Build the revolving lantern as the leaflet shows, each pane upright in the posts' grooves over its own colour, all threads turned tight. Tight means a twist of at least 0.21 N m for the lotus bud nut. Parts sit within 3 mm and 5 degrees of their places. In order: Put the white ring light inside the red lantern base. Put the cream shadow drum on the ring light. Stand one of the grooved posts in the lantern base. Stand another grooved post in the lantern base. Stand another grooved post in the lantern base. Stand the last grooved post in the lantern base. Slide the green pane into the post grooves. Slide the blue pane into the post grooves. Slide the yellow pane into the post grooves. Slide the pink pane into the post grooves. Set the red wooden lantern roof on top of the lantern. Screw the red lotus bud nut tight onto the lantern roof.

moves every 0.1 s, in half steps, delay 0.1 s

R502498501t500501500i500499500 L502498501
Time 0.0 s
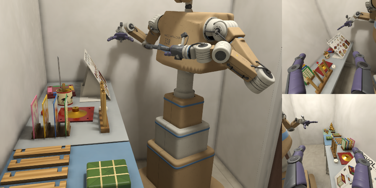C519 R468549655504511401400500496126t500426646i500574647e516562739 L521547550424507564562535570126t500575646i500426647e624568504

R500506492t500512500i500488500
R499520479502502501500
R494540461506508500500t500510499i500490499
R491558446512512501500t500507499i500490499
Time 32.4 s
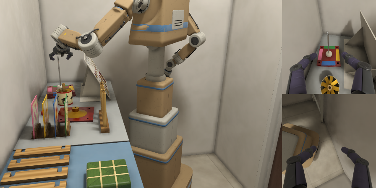C519 R537650721465592519521488597068t500457646i500542647e595548680 L380574629468558575592500540067t500542646i500459647e444541542

L515522472501498501500
L527536450501494501500
L535544432501492501500
L539546419503492503500
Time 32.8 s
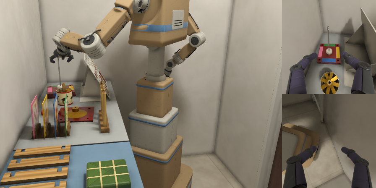C519 R537650721465592519521488597068t500457646i500542647e595548680 L383579623466557575591500541067t500542646i500459647e450542537

L539548419503492503500
R501498501 L532558434503490503500
L518562461501492501500
L506556489501494501500
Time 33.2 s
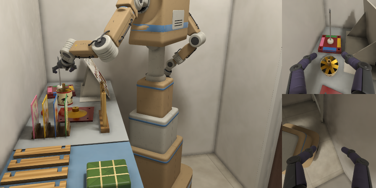C519 R537650720465592519521488597068t500457646i500542647e595548680 L390590606461555574588500547067t500542646i500459647e464543527

L498544507
L497526511
L498508507
L501502501
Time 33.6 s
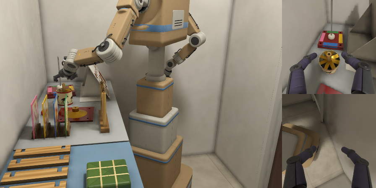C519 R537650721465592519521488597068t500457646i500542647e595548680 L390600606458554573587500549067t500542646i500459647e467546530

hold
hold
hold
L498508507t500488500i500512500
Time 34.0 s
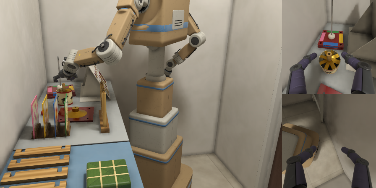C519 R537650721465592519521488597068t500457646i500542647e595548680 L390601606458554573587501549067t500542646i500459647e467547530

L497522511
L494530514t500488500i500512500
L492532515t500498500i500503499
L494528514t500495499i500508498
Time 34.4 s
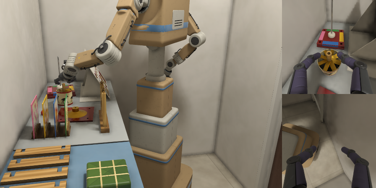C519 R537650721465592519521488597068t500457646i500542647e595548680 L389606608459554573587501549043t500530646i500470647e465548533

L497522511t500495500i500506500
L500510506499498499500i500504500
Lt500498500i500502500
Lt500494498i500510497
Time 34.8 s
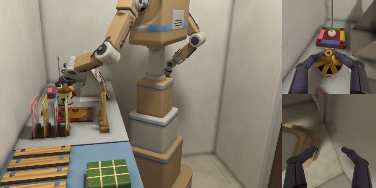C519 R537650721465592519521488597068t500457646i500542647e595548680 L388611610458555573587500550032t500525646i500476646e464550537

Lt500497499i500504499
Lt500497501i500502501
Lt500498501i500501502
Lt500497501i500502501
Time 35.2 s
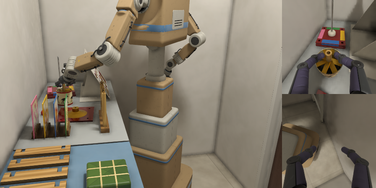C519 R537650721465592519521488597068t500457646i500542647e595548680 L388611610458555572587500550024t500521646i500480646e464550537

Lt500495500i500504500
Lt500495500i500505500
Lt500495500
Lt500495500i500505500
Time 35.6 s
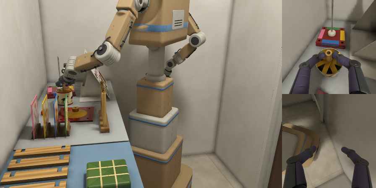C519 R537650721465592519521488597068t500457646i500542647e595548680 L388611610458555572587500550015t500516646i500484647e464550537

Lt500497499i500505498
Lt500492496i500514494
Lt500486493i500523489
L501494501t500485493i500523489
L501480501t500484493i500523489
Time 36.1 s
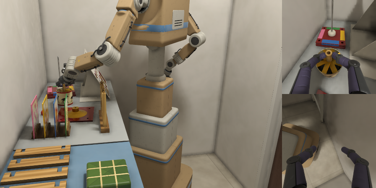C519 R537650721465592519521488597068t500457646i500542647e595548680 L388611610458555572587500550011t500514646i500486646e464550537

L501462501
L498436504
L498414507500502500500t500485493
L497398514
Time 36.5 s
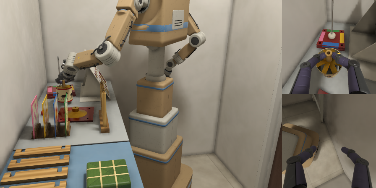C519 R537650721465592519521488597068t500457646i500542647e595548680 L388603610458555572587500550011t500513646i500486646e464549535

L494394522
L489392529501502501500
L486396535501504501500
L485400542500504500500
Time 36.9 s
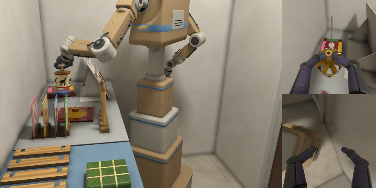C519 R537650721465592519521488597068t500457646i500542647e595548680 L386582614459555573587501549011t500514645i500486646e459544531

L480402549
L479404556500502500500
L477408560500504500500
L474412566
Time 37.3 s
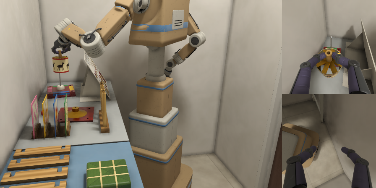C519 R537650721465592519521488597068t500457646i500542647e595548680 L382562624460555573588501548011t500513645i500486646e447539536

L472418570501504499500
L471426577
L469436578
L471450574
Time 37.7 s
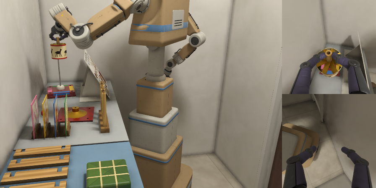C519 R537650721465592519521488597068t500457646i500542647e595548680 L375545639462555575589500546011t500513645i500486646e432531551

L477468563500502503500
L484486548
L489502532
L494516517
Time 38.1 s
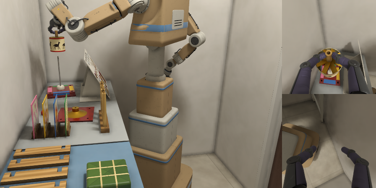C519 R537650721465592519521488597068t500457646i500542647e595548680 L370538652463555575590500544011t500513645i500486646e425526564

L497526508
L500526503
L503520500
L503512500
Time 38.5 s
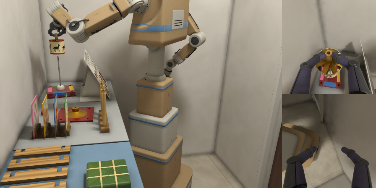C519 R537650721465592519521488597068t500457646i500542647e595548680 L368544655462555575590501545011t500513645i500486646e426528566

L503504500
L503502500
L503498500
hold
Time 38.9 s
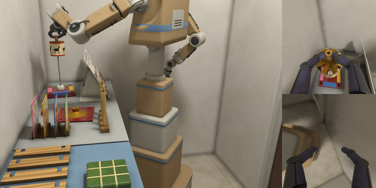C519 R537650721465592519521488597068t500457646i500542647e595548680 L368546655462555575590501545011t500513645i500486646e427529565

hold
hold
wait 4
L503500497
L502504496
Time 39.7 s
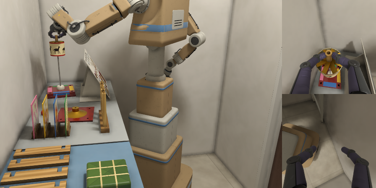C519 R537650721465592519521488597068t500457646i500542647e595548680 L368546655462554575590501545011t500513645i500486646e427529565

L503508497
L501510499
L503510500
L503508500
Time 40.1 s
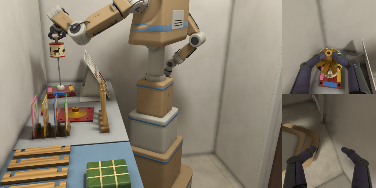C519 R537650721465592519521488597068t500457646i500542647e595548680 L368548655462554575590501545011t500513645i500486646e427530565

L503504500
hold
hold
hold
L504512499
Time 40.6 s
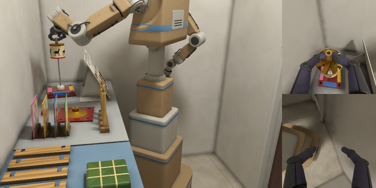C519 R537650721465592519521488597068t500457646i500542647e595548680 L368550655462554575590501545011t500513645i500486646e428531565

L504530499
L501548499
L501560499
L503566500
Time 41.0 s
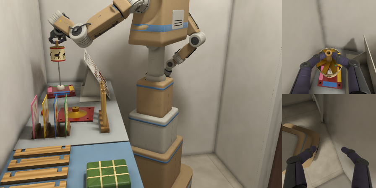C519 R537650721465592519521488597068t500457646i500542647e595548680 L368556655462555575590501545011t500513645i500486646e430534564

L503566500
L503564500e516518499
L503566500
L503568500
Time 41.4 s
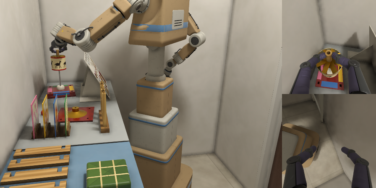C519 R537650721465592519521488597068t500457646i500542647e595548680 L368570655463555575590500544011t500513645i500486646e434539564

L504568499
L501566499
L503566500
L503554500
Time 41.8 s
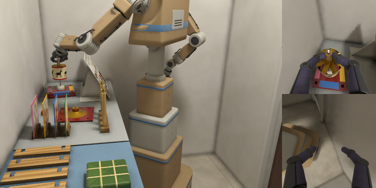C519 R537650721465592519521488597068t500457646i500542647e595548680 L368586655463555575590500544011t500513645i500486646e437543567

L503544500
L501530499
L501518499
L503506500
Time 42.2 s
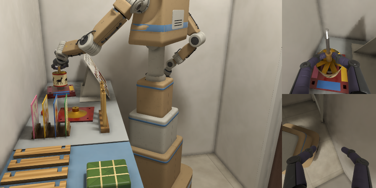C519 R537650721465592519521488597068t500457646i500542647e595548680 L368596655463554575590501544011t500513645i500486646e438544570

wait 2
Lt500492497i500512495
Lt500501500i500501500
Lt500502500i500498500
Lt500504500i500496500
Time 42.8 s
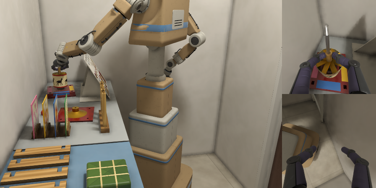C519 R537650721465592519521488597068t500457646i500542647e595548680 L368597655462554575590501545013t500515646i500485646e438544571

Lt500510500i500490500
Lt500512500i500488500
Lt500508500i500492500
hold
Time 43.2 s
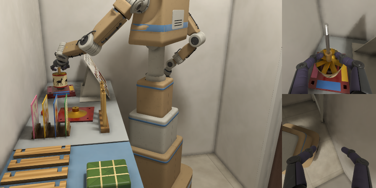C519 R537650721465592519521488597068t500457646i500542647e595548680 L368598655462555575590501544034t500526646i500475646e438544571

hold
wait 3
L506490492
L512476481
L520460460499494499500
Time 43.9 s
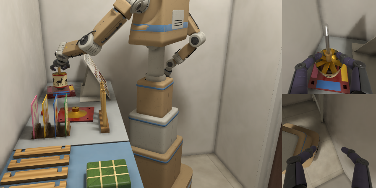C519 R537650721465592519521488597068t500457646i500542647e595548680 L369597654462554575590501545037t500527646i500473646e438545570

L526446440499484499500
L528446422499474499500e539510411
L525456416497468497500
L522464413497464497500
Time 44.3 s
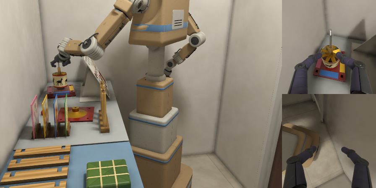C519 R537650721465592519521488597068t500457646i500542647e595548680 L373588642455556570584501554037t500527646i500473646e445547555

L519474419497464497500
L517478421496462496500
L515480420496460496500
L514482418497462497500
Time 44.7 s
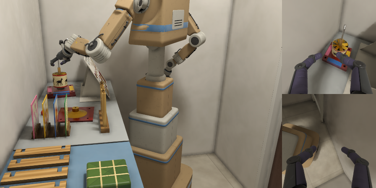C519 R537650721465592519521488597068t500457646i500542647e595548680 L377582624440559554567500574037t500527646i500473646e454547541

L515484417497462494500
L514484416497462494500
L514482410496462496500
L514482413497466497500e543508484
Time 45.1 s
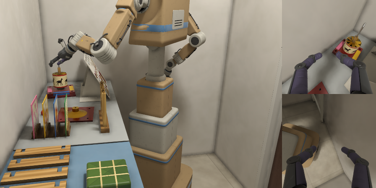C519 R537650721465592519521488597068t500457646i500542647e595548680 L379579606430562535544499590037t500527646i500473646e461546533

L512484425497474497500e548524504
L509488448499484499500e536520510
L504494475499492499500e518512508
hold
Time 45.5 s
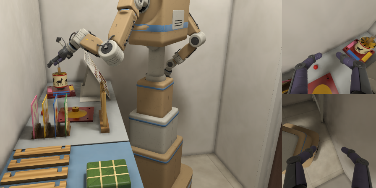C519 R537650721465592519521488597068t500457646i500542647e595548680 L382575589426564520526500597037t500527646i500473646e469548531

hold
L501498501
hold
hold
B498499504
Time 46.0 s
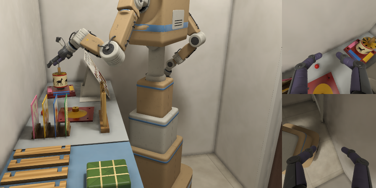C519 R537650721465592519521488597068t500457646i500542647e595548680 L381575589426564519525500597037t500527646i500473646e470549532

B491495514
B480490529
B471485544
B463481557
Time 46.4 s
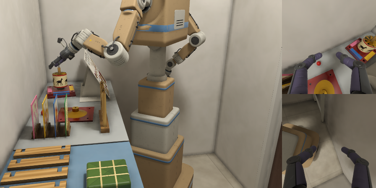C519 R537650721465592518517488598068t500457646i500542647e597548683 L387576583425565516521500598037t500527646i500473646e479549529

B458477565
B453475571
B453475571
B455476569
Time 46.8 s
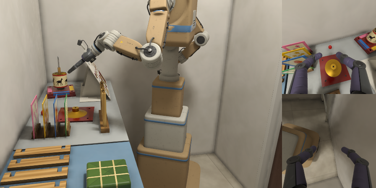C519 R541650723462592511499488599068t500457646i500542647e607548697 L420575559423564502502500600037t500527646i500473646e519549524

B460478562
B466481552
B475486539
B484492524
